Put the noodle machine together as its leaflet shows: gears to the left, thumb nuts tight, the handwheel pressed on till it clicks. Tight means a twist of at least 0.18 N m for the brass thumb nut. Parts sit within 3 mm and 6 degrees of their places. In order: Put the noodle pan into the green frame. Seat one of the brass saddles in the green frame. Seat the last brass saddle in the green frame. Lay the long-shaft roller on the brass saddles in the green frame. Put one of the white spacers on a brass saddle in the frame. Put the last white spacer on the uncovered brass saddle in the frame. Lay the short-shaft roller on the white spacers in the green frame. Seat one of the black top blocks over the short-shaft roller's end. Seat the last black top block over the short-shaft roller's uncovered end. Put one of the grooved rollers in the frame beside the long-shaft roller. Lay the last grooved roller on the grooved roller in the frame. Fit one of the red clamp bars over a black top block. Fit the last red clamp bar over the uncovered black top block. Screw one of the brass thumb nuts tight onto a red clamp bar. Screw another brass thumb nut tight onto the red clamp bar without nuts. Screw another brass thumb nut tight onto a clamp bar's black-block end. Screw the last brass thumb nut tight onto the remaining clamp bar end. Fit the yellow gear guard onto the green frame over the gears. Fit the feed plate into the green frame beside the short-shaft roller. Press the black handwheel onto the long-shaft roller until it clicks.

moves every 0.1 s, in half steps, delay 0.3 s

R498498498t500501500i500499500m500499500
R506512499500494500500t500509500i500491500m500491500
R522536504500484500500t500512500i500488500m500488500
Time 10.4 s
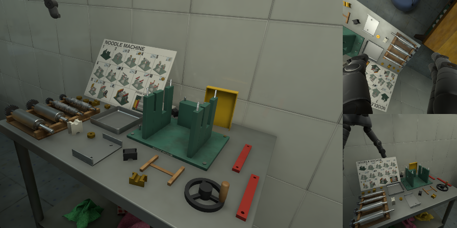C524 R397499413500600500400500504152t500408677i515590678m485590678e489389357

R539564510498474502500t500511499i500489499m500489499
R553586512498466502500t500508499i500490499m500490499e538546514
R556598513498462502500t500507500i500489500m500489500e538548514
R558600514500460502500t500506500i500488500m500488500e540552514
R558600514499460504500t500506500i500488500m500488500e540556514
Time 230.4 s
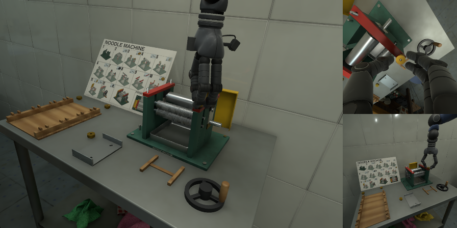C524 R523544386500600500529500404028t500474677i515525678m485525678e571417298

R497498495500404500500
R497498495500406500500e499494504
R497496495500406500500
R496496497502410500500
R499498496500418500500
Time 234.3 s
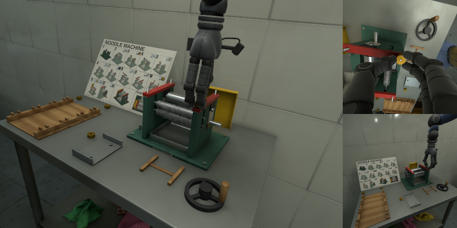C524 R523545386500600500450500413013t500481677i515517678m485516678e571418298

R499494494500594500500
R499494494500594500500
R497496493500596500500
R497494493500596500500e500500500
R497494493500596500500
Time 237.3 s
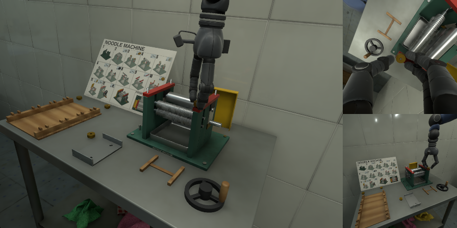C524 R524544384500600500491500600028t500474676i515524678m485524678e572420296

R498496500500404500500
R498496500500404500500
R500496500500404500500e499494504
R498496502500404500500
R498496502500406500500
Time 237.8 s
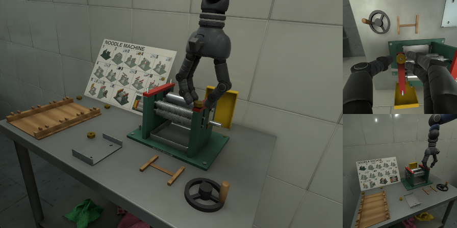C524 R524544385500600500416500554029t500473677i515525678m485525678e572419296

R498496500500404500500
R496496499502404500500e500494502
R496498499502406500500
R496496499500406498500
R496496497500404498500
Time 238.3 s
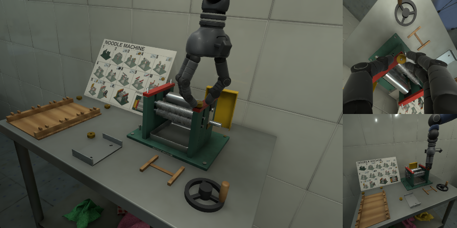C524 R524544385500600500406500466029t500473677i515525678m485525678e572418297

R496496499500404500500
R496498497500404500500e499494504
R495498497500404500500
R494496499500406500500
R496496497500412500500
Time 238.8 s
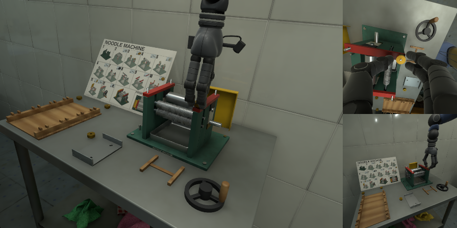C524 R524544386500600500468500405029t500473677i515525678m485525678e571418298

R496496497502424500500e500496502
R496496497502456500500
hold
hold
hold
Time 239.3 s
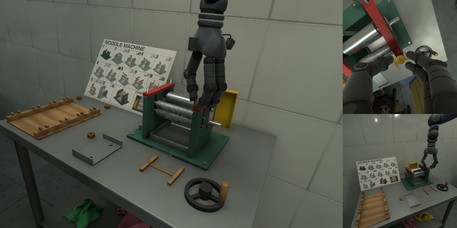C524 R523544385500600500550500413029t500473677i515525678m485525678e571416298

hold
hold
R498496498
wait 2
R496500497498502500500t500504500i500496500m500496500
R496504497t500505500i500495500m500495500
R496504499500504500500t500505500i500495500m500495500
R496500499500506500500t500505500i500495500m500495500
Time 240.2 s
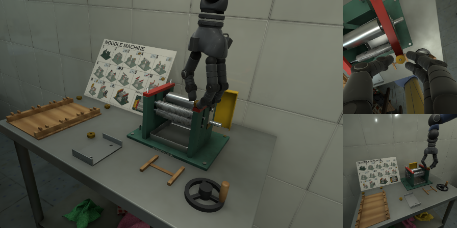C524 R523543385500600501555500416029t500473677i515525678m485525678e571416298

R498496498500514500500t500505500i500495500m500495500
R498496498500528500500t500499500i500495500m500495500
R498496498500556498500t500506497i500496498m500495498
R498496500500582498500t500514494i500492496m500491496
R500496500500594500500t500520491i500488494m500487494e500502500
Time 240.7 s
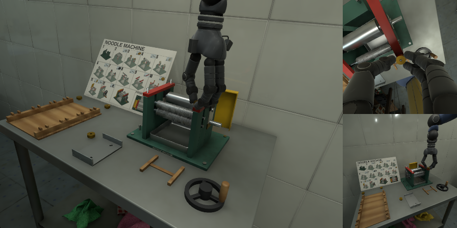C524 R523545386500600500549500413017t500479677i515519678m485519679e571416299

R500496498500596500500t500518492
R500494498500598498500t500518493m500487495
R498494498500596498500i500488496m500486495
R498494498500596500500
R499494496500596500500e500502500
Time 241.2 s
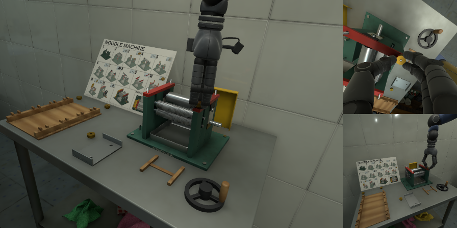C524 R523545386500600500478500402014t500481676i515517677m485518678e571417299

R499494496500596500500
R499494496500596498500
R499496496500596498500
R498494498500596500500e500500500
R498494498500598500500
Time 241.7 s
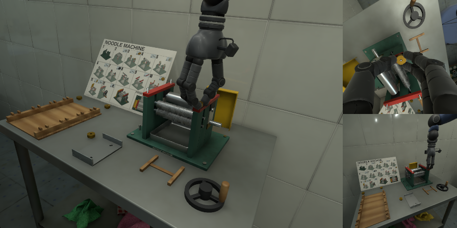C524 R524545385500600500410500457014t500481676i515517678m485518678e571418297

R498494498500596500500
R498494498500592500500
R498496498500586498500
R498494498500574498500e500498502
R498494500500564500500
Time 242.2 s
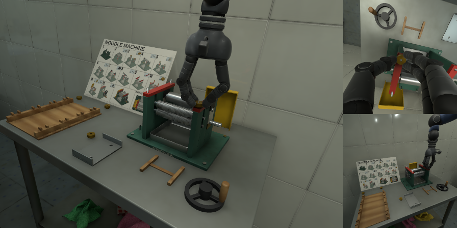C524 R524545385500600500411500545014t500481676i515517678m485518678e572419296

R498494500500558500500
R498494498500556500500
R498496500500556500500
R500496500500556498500
R500494500500554498500
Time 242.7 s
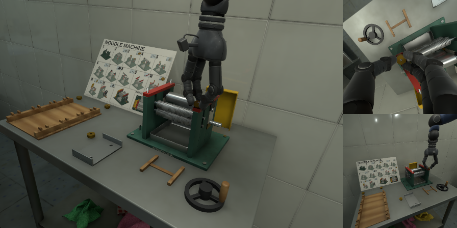C524 R523545384500600500459500591012t500482676i515517678m485517678e572420296

R500496500500554500500
R500496498500556500500e500498500
R500496498500556498500
R500496498500546498500
R500496498500532500500
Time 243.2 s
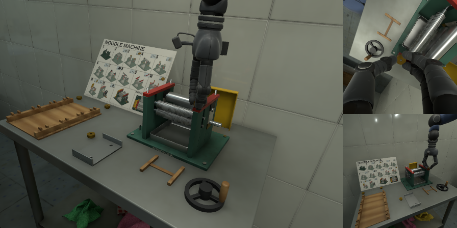C524 R523545384500600500510500600011t500482676i515515677m485517678e572421296

R502496498500524500500t500516493i500491496m500485494
R502496498500520500500
R498496498500496500500
hold
hold
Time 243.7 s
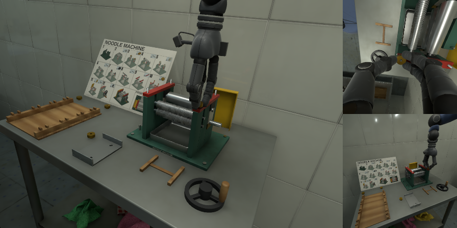C524 R523545384500600500545500589011t500482676i515514677m485517678e572421296

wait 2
Rt500511496i500494498m500489496
Rt500503499i500498499m500497499
Rt500499500i500501500m500501500
Rt500498500i500502500m500502500
Rt500497500i500504500m500503500
Rt500496500i500505500m500504500
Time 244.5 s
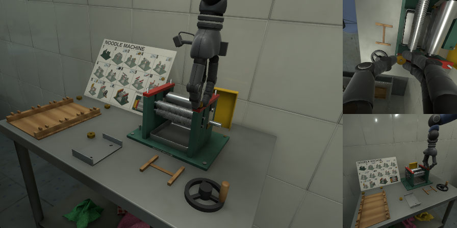C524 R523545384500600500543501590013t500481676i515515678m485518678e572421296

Rt500493500i500509500m500506500
Rt500495500i500510500
Ri500506500
Ri500501500
hold
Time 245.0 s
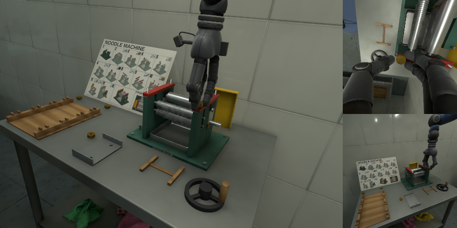C524 R523545384500600500544501590026t500475676i515523678m485524678e572421296

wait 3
R496470497i500501500m500499499
R494448499500498500500t500503499i500498500m500496499
R481454502500486500500t500501500i500499500m500499500
R464476507500472500500t500504499i500497499m500497499
R442494515500450500500t500499501i500500501m500501501
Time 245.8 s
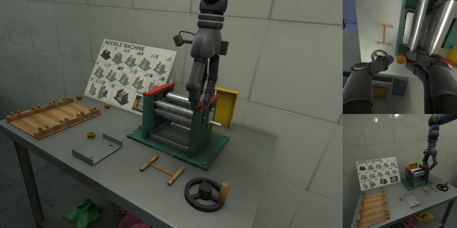C524 R523543384500600500543501590030t500473676i515525678m485526678e572421296

R423506519500432500500e480504559
R410510523500422500500i500501501e473504572
R404510524500418500500e468508577
R402510523500416500500e466508577
R402510523502414500500
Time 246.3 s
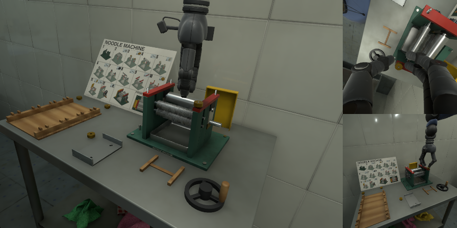C524 R513537387500600500516500599026t500475676i515524678m485524678e569420304

R404508524502414500500
R402510523500414500500
R401510525500416500500e452506578
R401512525502414502500e446508577
R404510524502416500500e447508571
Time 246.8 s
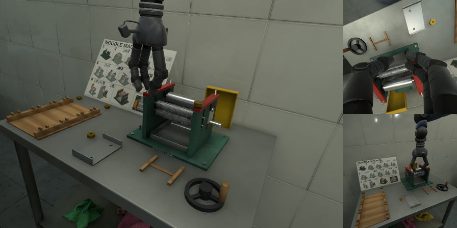C524 R485541395500600500434500575028t500474677i515525678m485525679e559422325

R404512522500416500500e440510574
R401512525500414500500e437510573
R406522522500418500500e435510569
R423556517502434500500e442530554
R447590512502454500500e452552537
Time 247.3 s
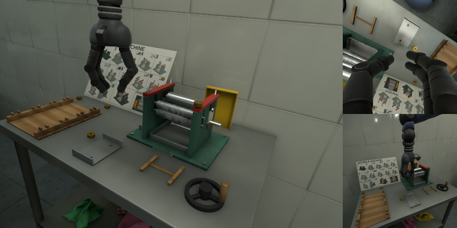C524 R458545402500600500400500504028t500474677i515525678m485525679e543424348

R473608505500476502500e468562518
R492604500502492502500e481560504
R501584496
R501556494
R501526496
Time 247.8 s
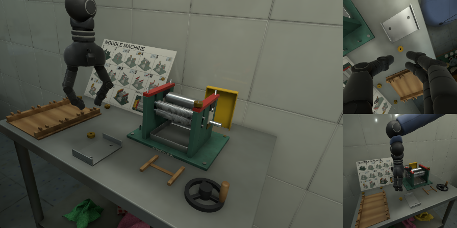C524 R441564407501600499412500452028t500474677i515525678m485525679e527433362

R498506498
hold
hold
hold
hold
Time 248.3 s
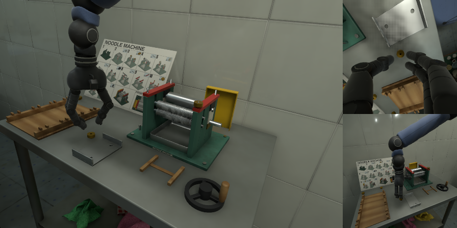C524 R441578407500600500412500452028t500474677i515525678m485525679e525441362

R500522498
R501546496
R501552496
R500540498
R498522498e493510503
hold
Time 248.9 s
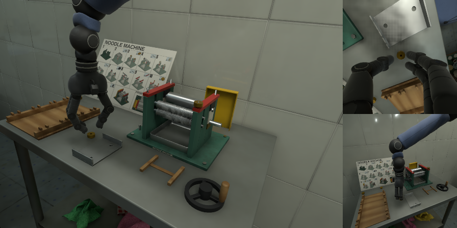C524 R441583406500600500412500452028t500474677i515525678m485525679e525445361

hold
hold
Rt500505500i500495500m500495500
Ri500494500m500494500
Rt500505500
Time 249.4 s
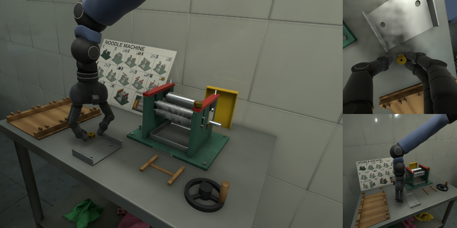C524 R442589407500600500412500452028t500474677i515525678m485524678e523447362

Rt500505500i500494500m500494500
Rt500505500i500494500m500494500
Rt500501499i500499499m500498499
Rt500504498i500497498m500497498
Rt500508496i500495497m500494497
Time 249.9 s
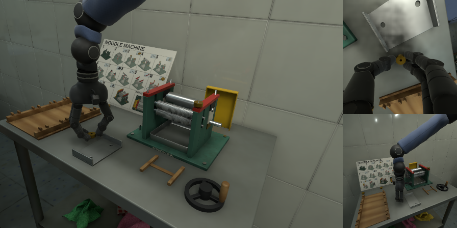C524 R442589407500600500412500452017t500479677i515518679m485518679e523447362

R498498498t500511496i500493497m500492497
hold
Rt500506498i500496499m500495498
hold
hold
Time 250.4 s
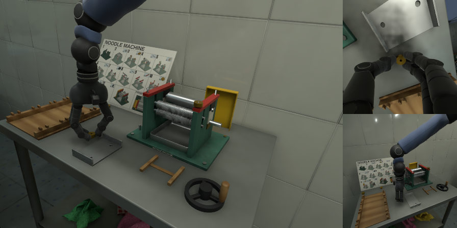C524 R442589406500600500412500452014t500481676i515517677m485517678e523447362

R498468498
R500440498500498500500
R507426497500482500500
R519426498498462498500t500507498i500494498m500493498
R529434498500440498500m500492498e524442493
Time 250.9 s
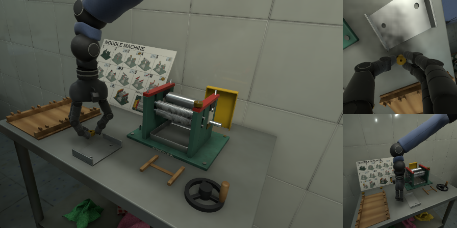C524 R442585406500600500412500452014t500481676i515517678m485518678e524446361

R537446497500424500500t500508497i500493498m500492497
R542450496498418500500
R544450494498416500500i500494498
R544448496500416500500e529448479
R542450496500416500500
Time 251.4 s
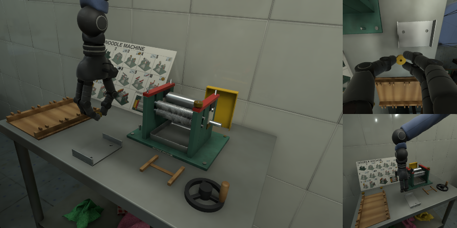C524 R449568406500600501446501416014t500481676i515517678m485517678e531432359

R540450496498416500500
R542450496498416498500
R542450496500416500500e526454473
R542450496500416500500
R542450496500416500500
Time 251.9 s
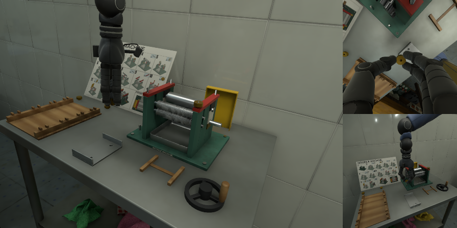C524 R461555405500600500524500403013t500481676i515517678m485517678e539419352

R540450494500416500500
R542448496500416500500
R542450496498416498500e520464471
R542450496498416498500e518460473
R540450496500416500500e521464465
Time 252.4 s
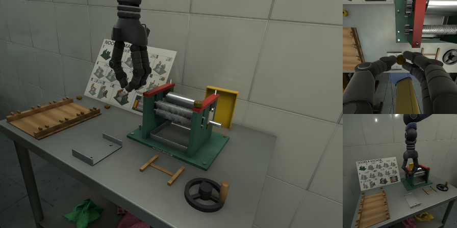C524 R473542404500600501586501449013t500481676i515517678m485517678e547407344

R537454497500424500500
R532466494498436500500
R521498498500456500500
R511534498500474498500
R502550498498488498500
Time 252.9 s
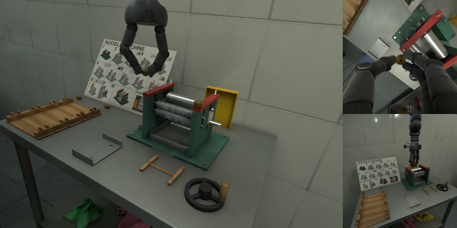C524 R485530404500600500598500522013t500481676i515517678m485517678e553398335

R498544500
R498524498
R497504495
Rt500507497i500495498m500494498
R498496498502500500500t500506498i500496499m500495498
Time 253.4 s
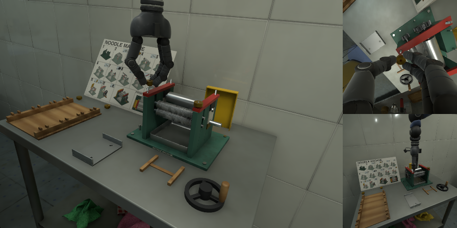C524 R487539404501600499592500539013t500481676i515517678m485517678e552401336

hold
Rt500506498
R496498501500492500500e495496507
R493500505500482500500
R492500509500478500500
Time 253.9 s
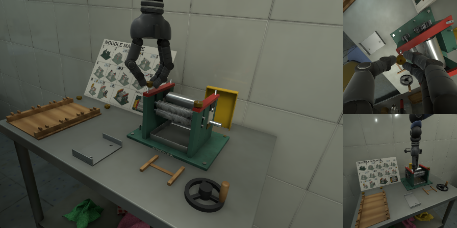C524 R488539404500600500592500539014t500481676i515517678m485517678e553401335

R493500507500476500500
R495498507500476500500
R495500505500484500500
R496502501
R496504497
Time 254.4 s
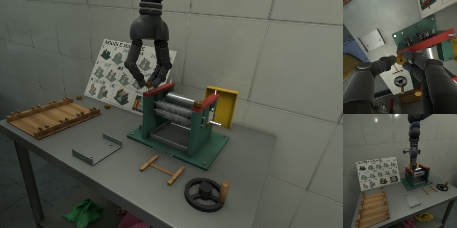C524 R486540406500600500584500555014t500481676i515517678m485517678e551400338

R499506496
R498508498
R498508498
R498506498
R498506498
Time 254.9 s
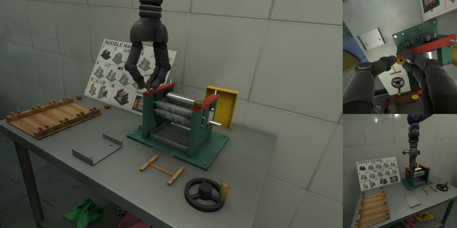C524 R486542407500600500581500559014t500481676i515517678m485517678e550401339

R498506498
R498504498
R498502498t500507498
Rt500508497i500495498m500494498
Rt500509497i500494498m500493498
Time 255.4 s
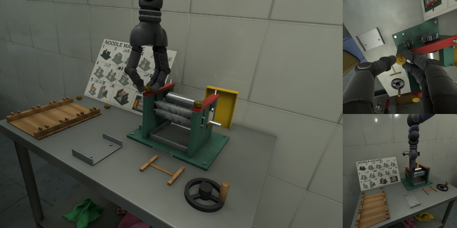C524 R486544407500600500581500559014t500481676i515517678m485517677e550402340

R498496498
hold
R498498498
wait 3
R498498498502524500500
R498498498502550500500
R500498498500570500500
R498498498500586500500e503520496
R498498500500594500500
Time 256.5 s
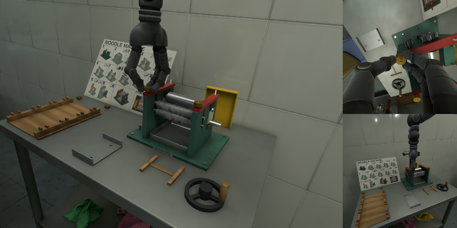C524 R486544407500600500585500553013t500481676i515516678m485517678e550403339

R498498500500596500500
R498498500500594500500
R500498500500594500500
R500498500500594500500
R500498498500596500500
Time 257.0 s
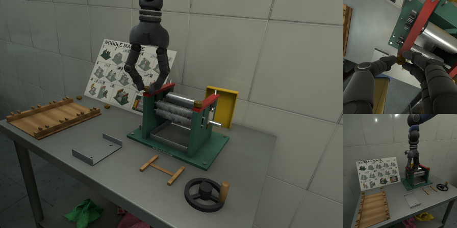C524 R486544407500600501597500477013t500480676i515516678m485517678e552408337

R500498500500596500500
R500498500498594500500e499502504
R500498498498592500500
R500498498500594498500
R502498498500596498500
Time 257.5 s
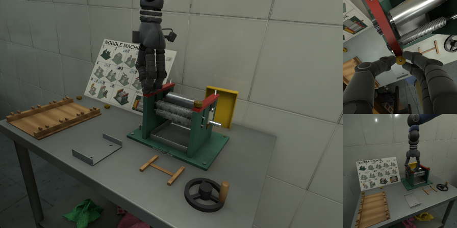C524 R486544408500600501542501409013t500481676i515516678m485517678e554413335

R500500498500594500500
R500498498500594500500
R501498496500594500500e500502500
R501498496500594500500
R501498496500594500500
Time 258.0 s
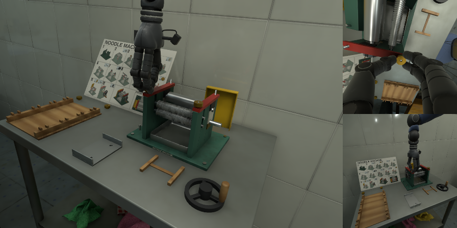C524 R487545408500600500456500410013t500481676i515516678m485517678e554416334

R501498496500594500500
R499498496500592500500e500510498
R499498496500594500500
R499498496500594500500
R499498496498594500500
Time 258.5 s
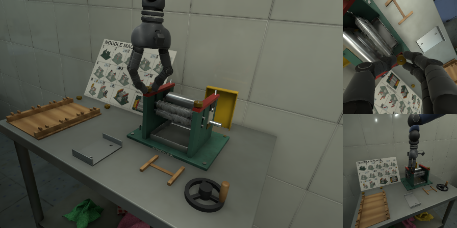C524 R488545407500600501402500479013t500482676i515517678m485518678e555419332

R498498498498594500500e500514498
R496498497500594500500
R496498497500596498500e500512498
R496498497500594500500
R496498497500594500500e500508498
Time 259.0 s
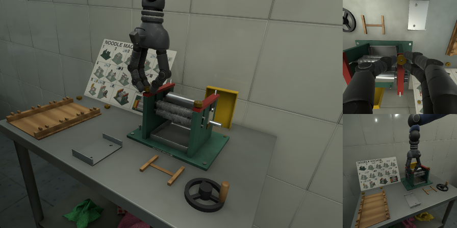C524 R487545406500600500422500563013t500482676i515517678m485518678e556422331

R498498498500596500500
R498498500498594500500
R498498500498584500500
R498498500500570500500e500508498
R498498498500542500500
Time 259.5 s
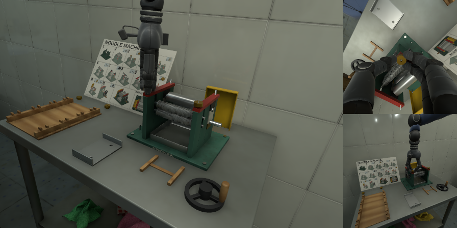C524 R487545406500600501501499600013t500482676i515517678m485517678e556424330

hold
hold
R498496498500500500500
hold
hold
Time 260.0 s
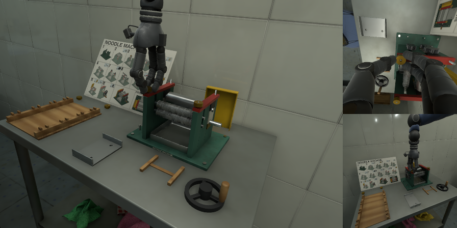C524 R486545406499600500550500586013t500481676i515516678m485517678e556426330

hold
hold
R498498498500492498500t500505498i500497499m500496499
R500498498500480498500t500501500i500499500m500499500
R500496498500450500500t500499500i500501500m500501500
R501494496500418500500t500498500i500503500m500503500
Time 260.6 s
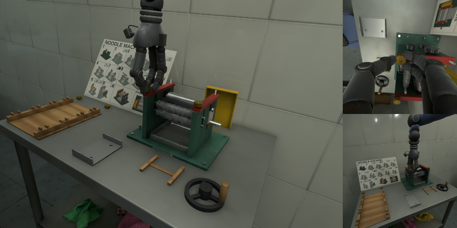C524 R486545406499600500550500586013t500481676i515516678m485517678e556426330

R501492496502404500500t500497500i500504500m500505500e500488502
R498492498502402500500t500495499i500506499m500507500e499482504
R498492500500404500500t500496500i500505499
R498494500500404498500m500504500
R498496500500404500500i500501500
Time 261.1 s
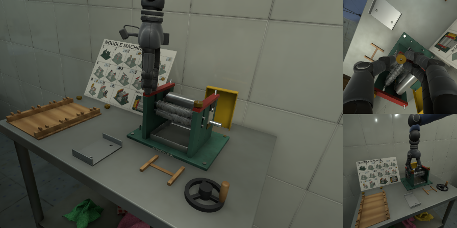C524 R487544406500600500490500599021t500477677i515522679m485520678e556425330

R498498500500404500500e500490502
R498498500502404500500
R498496500502404500500
R498496498500404498500e497492505
R498496500500404498500
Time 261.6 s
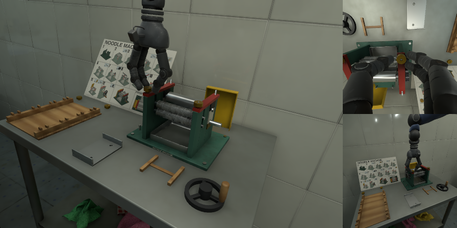C524 R487544407500600500415500553028t500474677i515525678m485525678e555421331

R496496501500404500500e496488507
R498498500500404500500
R498496502500404500500
R498496500500404500500e497486505
R496496499502404500500
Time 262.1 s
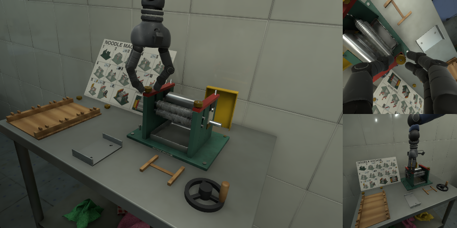C524 R487544407500600500407500464028t500474677i515525678m485525678e555418333

R494496499502404500500
R496498497500406500500e494490509
R496496497500404498500
R494496499502404500500
R495498497502404500500e500490502
